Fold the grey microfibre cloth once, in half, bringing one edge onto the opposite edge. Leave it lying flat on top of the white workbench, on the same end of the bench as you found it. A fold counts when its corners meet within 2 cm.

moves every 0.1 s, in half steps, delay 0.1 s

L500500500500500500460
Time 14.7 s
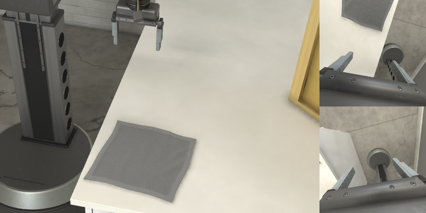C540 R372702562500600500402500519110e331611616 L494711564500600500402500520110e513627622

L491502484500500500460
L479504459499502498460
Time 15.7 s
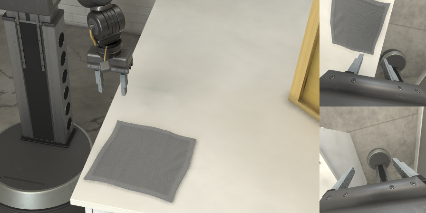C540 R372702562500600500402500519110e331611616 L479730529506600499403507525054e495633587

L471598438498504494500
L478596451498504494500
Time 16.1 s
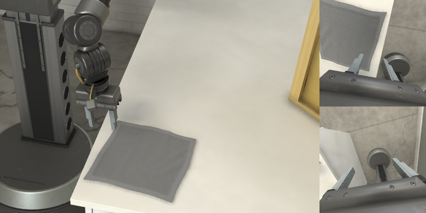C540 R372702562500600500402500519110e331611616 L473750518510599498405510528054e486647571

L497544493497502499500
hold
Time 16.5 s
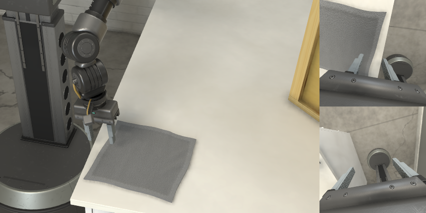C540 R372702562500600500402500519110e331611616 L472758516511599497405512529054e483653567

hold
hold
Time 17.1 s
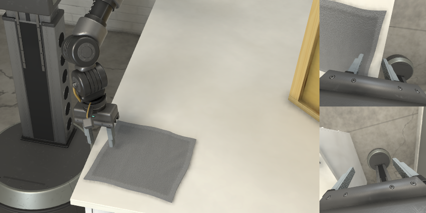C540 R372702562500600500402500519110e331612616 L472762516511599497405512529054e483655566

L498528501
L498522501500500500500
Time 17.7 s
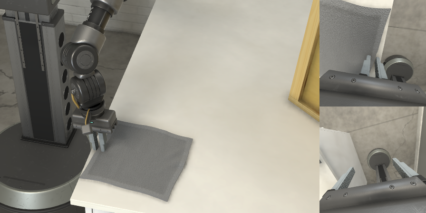C540 R371702563500600500402500519110e331611616 L471766515511599497405512529011e482659564

L514510499
L511512500
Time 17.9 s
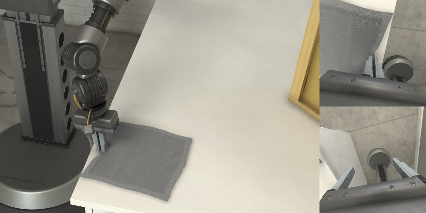C540 R372702562500600500402500519110e331612616 L472766515511599496405512529004e483659564

L511512500
L513514499
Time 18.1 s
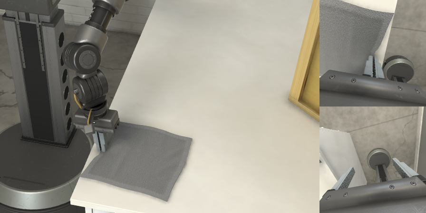C540 R371702563500600500402500519110e331612616 L473766515511599496405512529004e483659564

L513512499
L512510502
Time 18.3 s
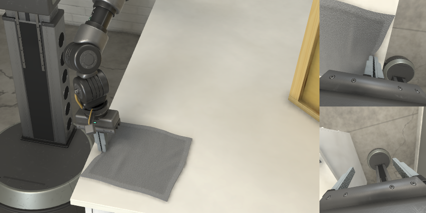C540 R371702563500600500402500519110e331612616 L473766514512599495405512529002e483659564

L512494502504500505500
L513476501504500511500
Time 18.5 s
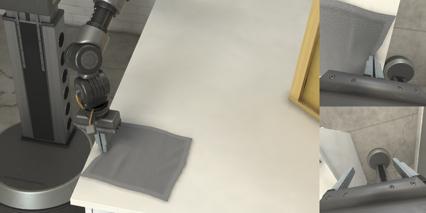C540 R371702562500600500402500519110e331612616 L474766515511599496405512529002e483659565

L514466497506500521500
L516466496510500530500
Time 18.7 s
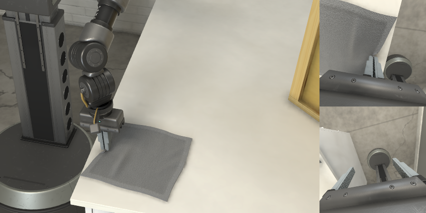C540 R372702562500600500402500519110e331612616 L476763514506600498405507529002e485658566

L521472494512498534500
L527476491510498535500
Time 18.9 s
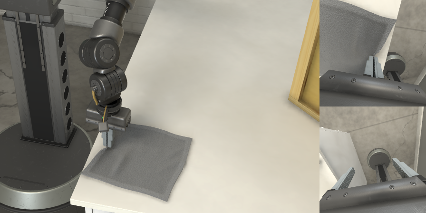C540 R372702562500600500402500519110e331612616 L477760514494600502405494529002e489658568

L540478488507500529500
L554478485506500521500
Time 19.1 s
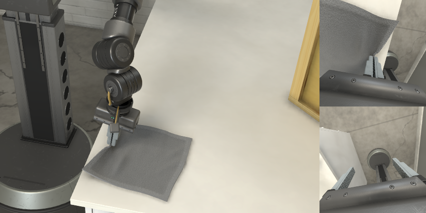C540 R372702562500600500402500519110e331611616 L481757513482598505406482528002e492660569

L562484482504500511500
L559492481
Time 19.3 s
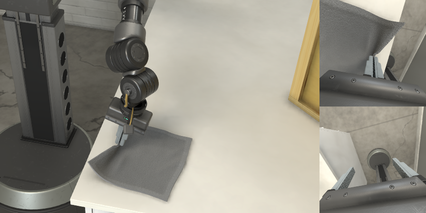C540 R372702562500600500402500519110e331611616 L487755511476597507407475528002e493662569

L538496487
hold
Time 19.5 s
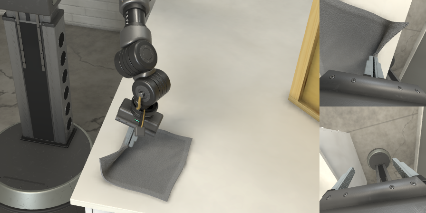C540 R372702562500600500402500519110e331611616 L493754509475597508408474528002e491664567

hold
hold
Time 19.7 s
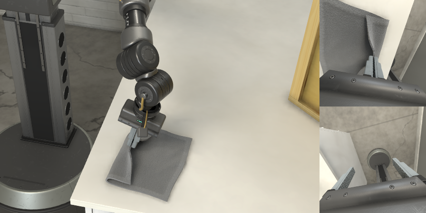C540 R372702562500600500402500519110e331611616 L493754509476597508407474528002e491665567

hold
hold
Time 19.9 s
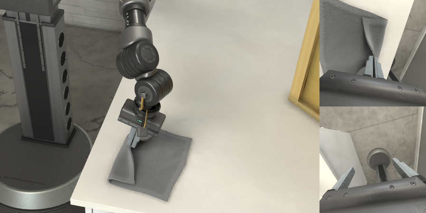C540 R372702562500600500402500519110e331611616 L493754509476597508407474528002e491665567

hold
L523502493493500492500
L549502487483500483500
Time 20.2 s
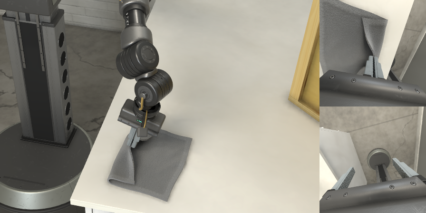C540 R372702562500600500402500519110e331612616 L494754509476597507407475528002e491665567

L568502481474498474500
L575502478473498470500
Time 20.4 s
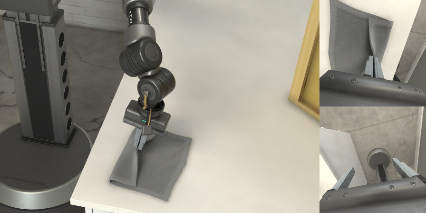C540 R371702562500600500402500519110e331612616 L500755507483599500406484529002e493664568

L584502477472498468500
L581504476472498468500
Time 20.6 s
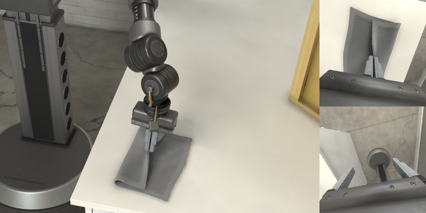C540 R372702562500600500402500519110e331612616 L508755505494599490405497530002e496662571

L575514478471496466500
L568524481473498470500
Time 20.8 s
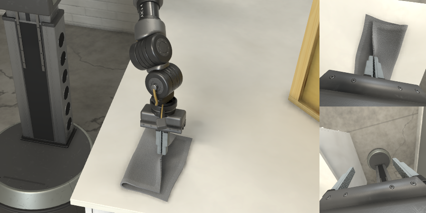C540 R372702562500600500402500519110e331612616 L516756502505598480405511528002e499662574

L548530485482498481500
L529532493493500492500
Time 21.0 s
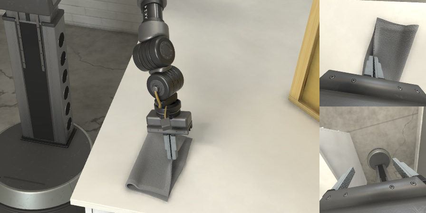C540 R372702562500600500402500519110e331612616 L523759501515595472406523526002e502663576

L511522496
hold
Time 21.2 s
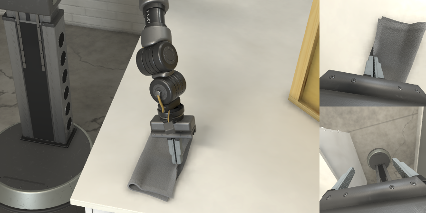C540 R372702562500600500402500519110e331611616 L525762500517594471407525526002e503666576

hold
hold
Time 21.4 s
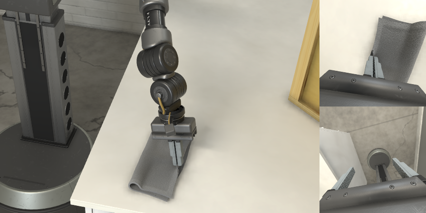C540 R372702562500600500402500519110e331611616 L525762500517594471407525526002e503667575

hold
hold
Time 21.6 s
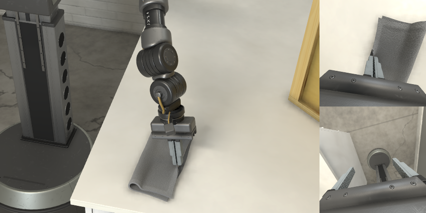C540 R372702562500600500402500519110e331611616 L525762500517594470407525526002e503667575

L502498499500500500511
L504496499500500500518
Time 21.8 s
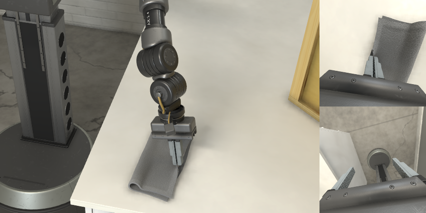C540 R372702562500600500402500519110e331612616 L525762500517594471407525526002e503666575

L506492500
L504486500499500498510
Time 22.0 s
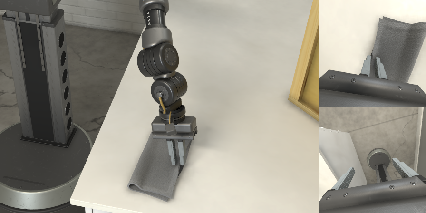C540 R372702562500600500402500519110e331612616 L526762500517594470407525526020e503666575

L499470509
L490454519500500500540
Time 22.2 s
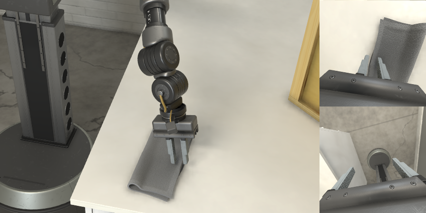C540 R372702562500600500402500519110e331612616 L526760500517594470407525526023e503666576

L481434533
L474422547500500500540
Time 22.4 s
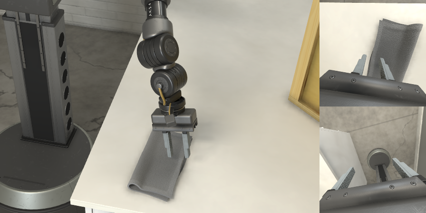C540 R372702562500600500402500519110e331612616 L525755502517594470407525526044e505662578

L466416559500500500528
L462420567
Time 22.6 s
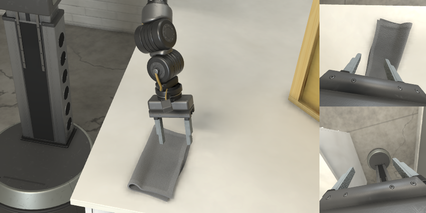C540 R372702562500600500402500519110e331612616 L522746507517594470407525526073e507656583

L464434566
L468450556
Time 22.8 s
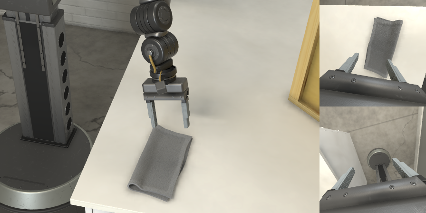C540 R372702562500600500402500519110e331612616 L518738514517594469407525526079e511650591

L481472533
L492490512
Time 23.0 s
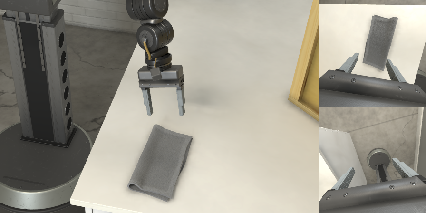C540 R372702562500600500402500519110e331612616 L515733519517594469407525526079e513646596

L499500503
hold
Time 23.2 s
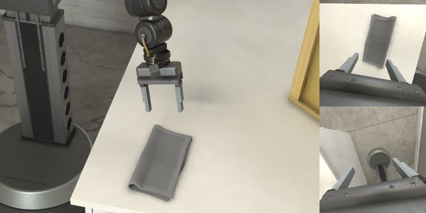C540 R372702562500600500402500519110e331612616 L515733520517594470407525526079e513645598

hold
hold
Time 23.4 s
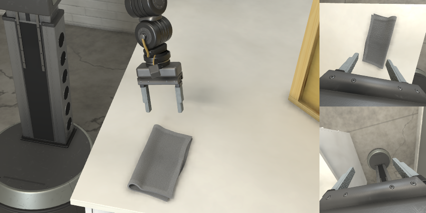C540 R372702562500600500402500519110e331612616 L515733520517594470407525526079e513645598

hold
hold
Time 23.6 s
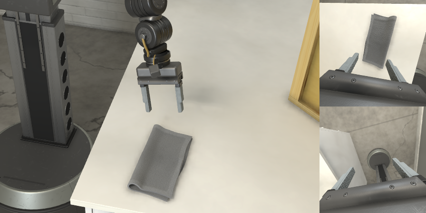C540 R372702562500600500402500519110e331612616 L515733520517594470407525526079e513645598

L499500498
hold
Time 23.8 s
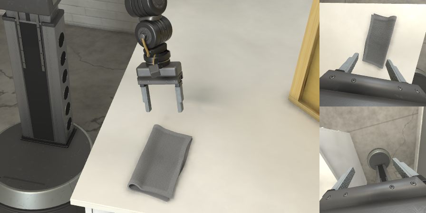C540 R372702562500600500402500519110e331612616 L515733520517594470407525526079e513645598

hold
hold
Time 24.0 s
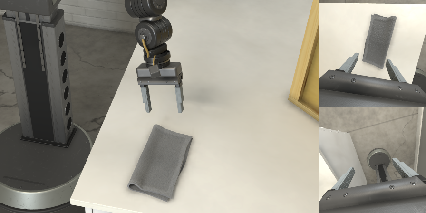C540 R372702562500600500402500519110e331612616 L515733520517594470407525526079e513645598

hold
hold
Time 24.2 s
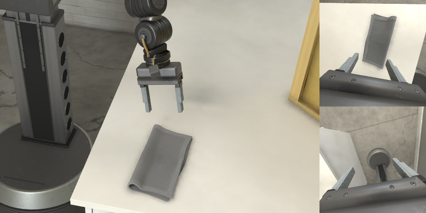C540 R372702562500600500402500519110e331612616 L515733520517594470407525526079e513645598

hold
hold
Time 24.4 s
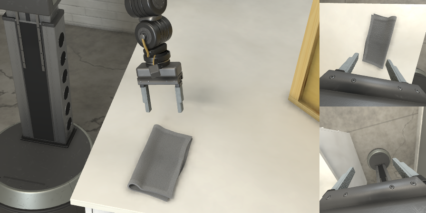C540 R372702562500600500402500519110e331612616 L515733520517594470407525526079e513645598

done
